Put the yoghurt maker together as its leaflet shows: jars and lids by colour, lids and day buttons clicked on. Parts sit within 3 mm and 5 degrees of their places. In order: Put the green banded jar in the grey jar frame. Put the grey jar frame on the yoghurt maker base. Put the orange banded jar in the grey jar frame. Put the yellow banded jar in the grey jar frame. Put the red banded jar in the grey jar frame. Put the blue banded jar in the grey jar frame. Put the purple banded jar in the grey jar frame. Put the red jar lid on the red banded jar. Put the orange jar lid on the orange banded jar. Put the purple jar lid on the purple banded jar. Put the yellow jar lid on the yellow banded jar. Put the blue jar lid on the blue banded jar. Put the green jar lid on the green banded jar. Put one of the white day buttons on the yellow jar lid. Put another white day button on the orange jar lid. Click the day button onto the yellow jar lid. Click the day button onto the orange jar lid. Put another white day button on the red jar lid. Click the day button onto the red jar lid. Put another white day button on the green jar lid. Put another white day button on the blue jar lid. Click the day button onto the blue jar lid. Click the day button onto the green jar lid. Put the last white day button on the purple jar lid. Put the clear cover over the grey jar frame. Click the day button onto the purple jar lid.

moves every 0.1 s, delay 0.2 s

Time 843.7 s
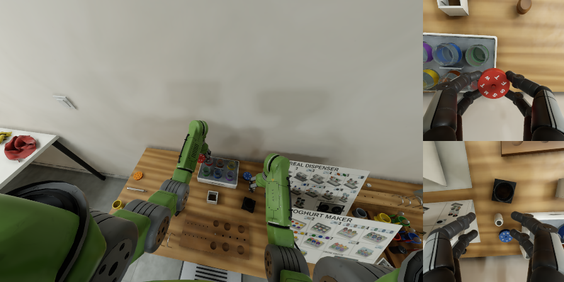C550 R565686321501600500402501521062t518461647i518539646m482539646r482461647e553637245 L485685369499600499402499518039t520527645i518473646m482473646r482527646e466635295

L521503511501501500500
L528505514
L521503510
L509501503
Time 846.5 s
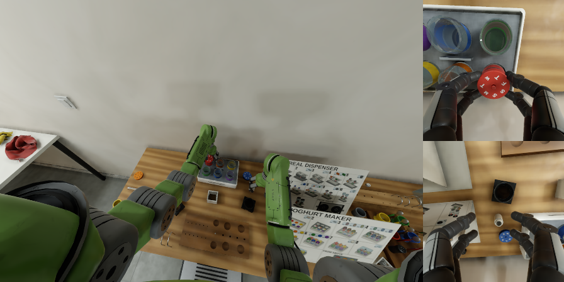C550 R565686322501600500402500521062t518461647i518539646m482539646r482461647e553637247 L497698376500600501402500519039t520527645i518472645m482473646r482527645e472630304

L499500498
L499497499
L499495499
L499494498
hold
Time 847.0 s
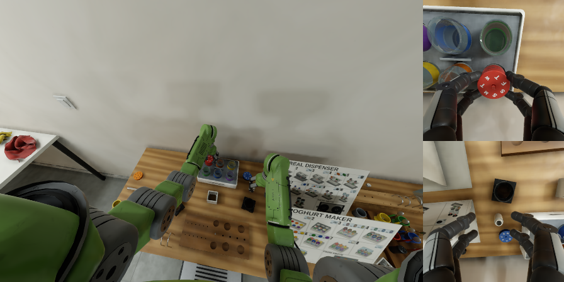C550 R565686321501600500402500521062t518461647i518539646m482539646r482461647e553637245 L496697375500600500402500519039t520527645i518472645m482473646r482527645e471631301

hold
L500498499
hold
hold
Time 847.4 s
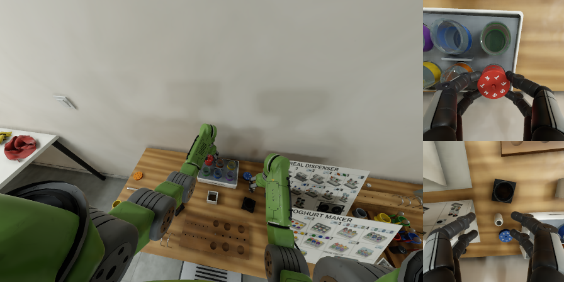C550 R565685321501600500402500521062t518461647i518539646m482539646r482461647e553637245 L496696375500600500402500519039t520527645i518472646m482473646r482527645e471631302

hold
hold
hold
hold
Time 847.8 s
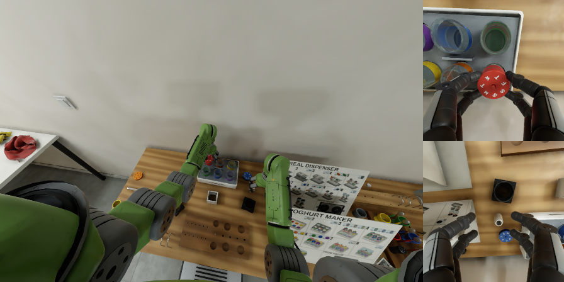C550 R565686321501600500402500521062t518461647i518539646m482539646r482461647e553637245 L496696375500600500402500519039t520527645i518472646m482473646r482527645e471631301

L500502499t499478493i500533487m500533487r500467487
L500505499t500492498i500512497m500512497r500488497
L499504499t500501500i500500501m500500501r500500501
Lt500501500i500499500m500499500r500501500
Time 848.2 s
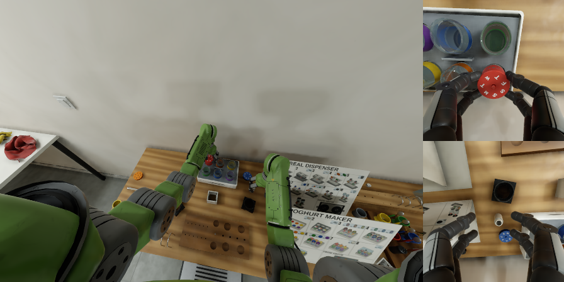C550 R565686321501600500402500521062t518461647i518539646m482539646r482461647e553637245 L496697375500600500402500519040t520528645i518472646m482473646r482528646e471631302

Lt500501500i500499500m500499500r500501500
Lt500502499i500499499m500499499r500501499
Lt499505500i500495500m500494500r500506500
Lt499507501i500494500m500493500r500507500
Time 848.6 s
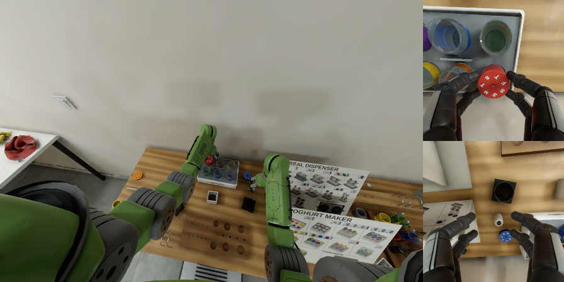C550 R565686321501600500402500521062t518461647i518539646m482539646r482461647e553637245 L496697375500600500402500519045t520530645i518469646m482470646r482530646e471631302

Lt499505501m500493500
L500498499t499502501m500497500r500503500
L500494499i500499500
L499490499m500501500
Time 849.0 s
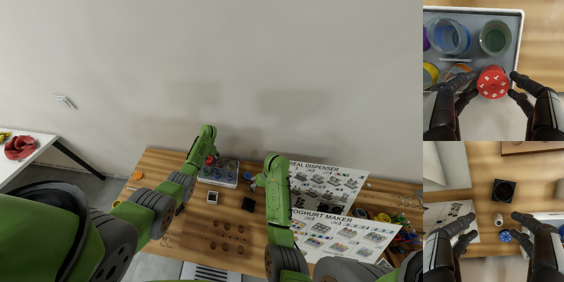C550 R565686321501600500402500521062t518461647i518539646m482539646r482461647e553637245 L496698375500600500402500519056t519536646i518464646m482463646r482536646e471631301

L492487499
L483485499500499500500
L470487499500498500500
L460492497499498500500
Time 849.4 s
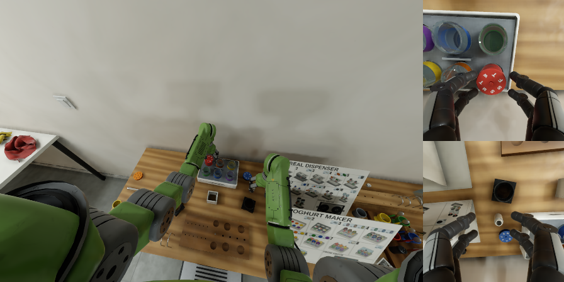C550 R565686321500600500402500521062t518461647i518539646m482539646r482461647e553637245 L493693375500600501402500518056t518536647i518464646m482464646r482536646e470632301

L451495497499497500500
L447496497500497500500
L445497496500497501500
L445498494500497501500
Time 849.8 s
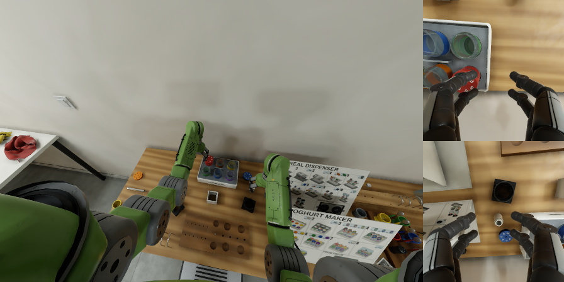C550 R565686321500600500402500521062t518461647i518539646m482539646r482461647e553637245 L474690374501600500401501515056t518536647i518464646m482464646r482536646e462635298

L445497493500497501500
L445497492499497500500
L445496491500496500500
L446496490500496501500
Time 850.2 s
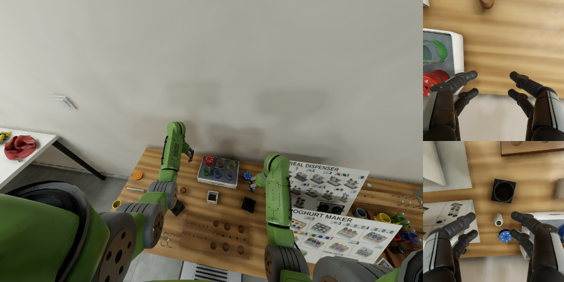C550 R565686321501600500402500521062t518461647i518539646m482539646r482461647e553637245 L451689372501600500401501511056t518536647i518464646m482464646r482536646e453637295

L446496489500497501500
L446495490500497501500
L446497490499497500500
L446497490500497501500
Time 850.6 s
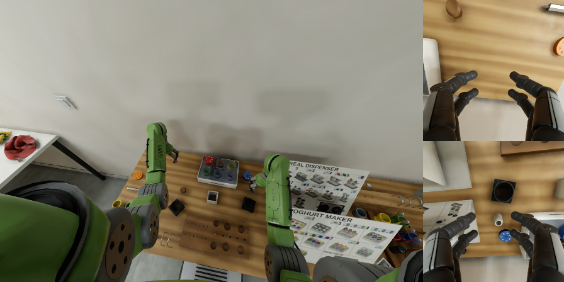C550 R565686321501600500402500521062t518461647i518539646m482539646r482461647e553637245 L432688368501600500400501506056t518536647i518464646m482464646r482536646e447637293

L446500489500497501500
L446503488500496501500
L447507487500496501500
L449512486500497501500
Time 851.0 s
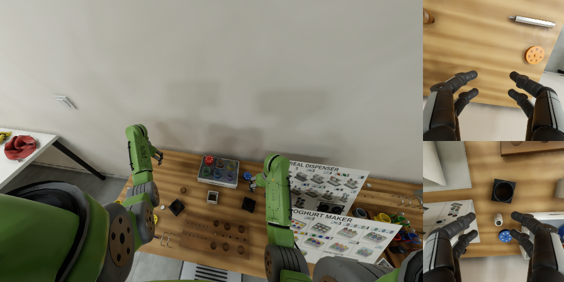C550 R565686321501600500402500521062t518461647i518539646m482539646r482461647e554637245 L406688364501600500400501501056t518536647i518464646m482464646r482536646e436635293

L452518485500497500500
L457521486500497500500
L473515490
L489507495501499502500
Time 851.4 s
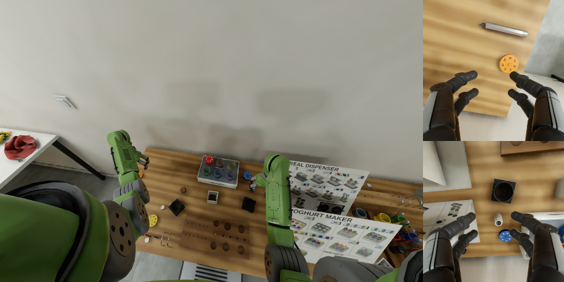C550 R565685321501600500402501521062t518461647i518539646m482539646r482461647e554637245 L386696358502600499400502496056t518536647i518464646m482464646r482536646e427633293

L495505497
L494510496500499501500
L491520496
L490527496501499500500
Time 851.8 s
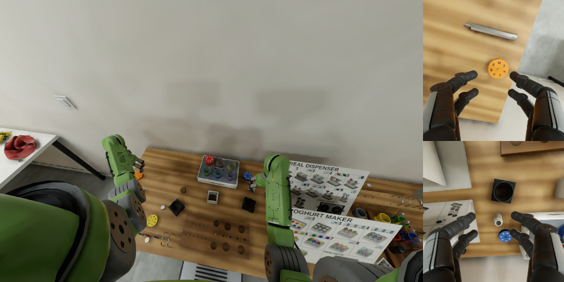C550 R565686321501600500402501521062t518461647i518539646m482539646r482461647e554637245 L382699357500600500400500495056t518536647i518464646m482464646r482536646e426633293

L493520497501499500500
L498507498
hold
hold
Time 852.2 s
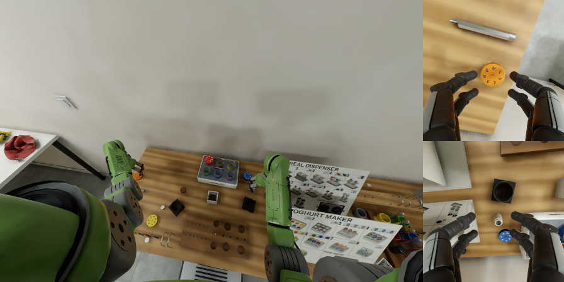C550 R565685321501600500402501521062t518461647i518539646m482539646r482461647e554637245 L378707356501600500400501494056t518536647i518464646m482464646r482536646e423631294

hold
hold
hold
hold
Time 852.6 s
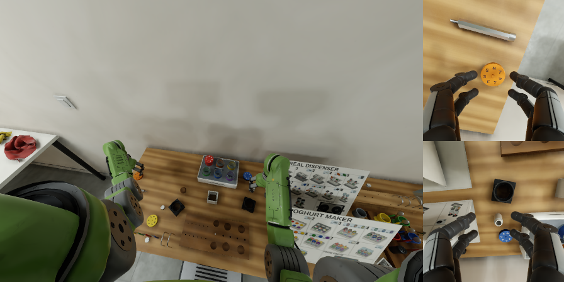C550 R565686321501600500402501521062t518461647i518539646m482539646r482461647e554637245 L378707356501600500400501494056t518536647i518464646m482464646r482536646e423631294

hold
hold
L502499498
hold
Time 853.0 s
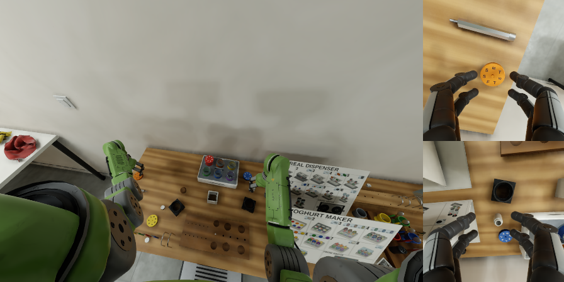C550 R565685321501600500402501521062t518461647i518539646m482539646r482461647e554637245 L379707356501600500400501494056t518536647i518464646m482464646r482536646e423631294

hold
hold
L502504499500499501500t500503500i500497500m500497500r500503500
L503510499
L503513498
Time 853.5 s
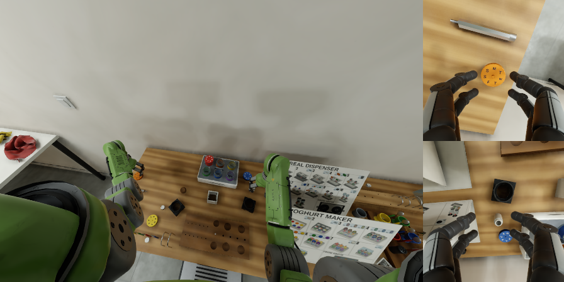C550 R565685321501600500402501521062t518461647i518539646m482539646r482461647e554637245 L379708355500600500400500494056t518536647i518464646m482464646r482536646e423632293

L501512499
L501513498
L500512499
L500510499
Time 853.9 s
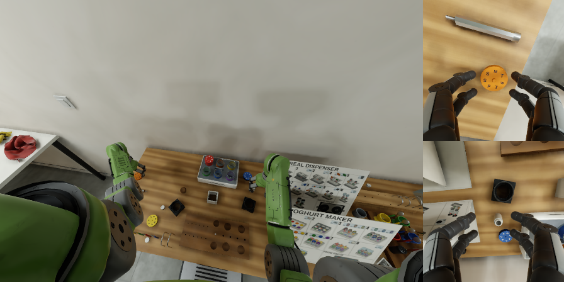C550 R565685321501600500402501521062t518461647i518539646m482539646r482461647e554637245 L379713355500600500400500493061t518539647i518461646m482461646r482539646e423631295

L501506499
L501502499
L501501499
hold
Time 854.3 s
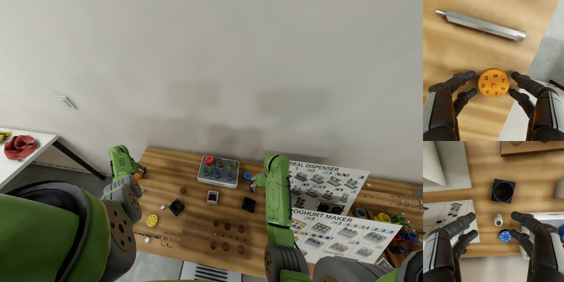C550 R565685321501600500402501521062t518461647i518539646m482539646r482461647e554637245 L379717355500600500400500493062t518539647i518461646m482461646r482539646e422630295

Li500500501r500500501
Lm500500501
hold
L501500498
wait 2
R505493498500500501500 L501499498t500495500i500505500m500505500r500495500
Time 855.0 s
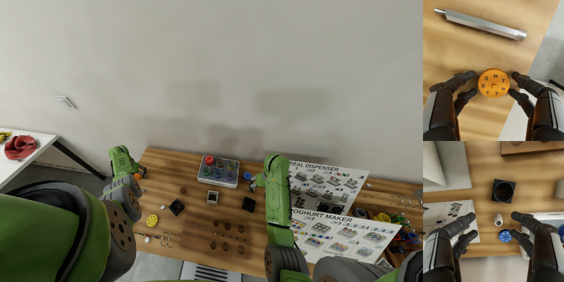C550 R565686321501600500402501521062t518461647i518539646m482539646r482461647e554637246 L379717356500600500400500493062t518539647i518461647m482461647r482539647e422630296

R511486498500501501500
R522482497 Lt500495500i500505500m500505500r500495500
R532481495500501500500 L501499499t500495500i500505500m500505500r500495500
R541481495500501500500 Lt500495500i500505500m500505500r500495500
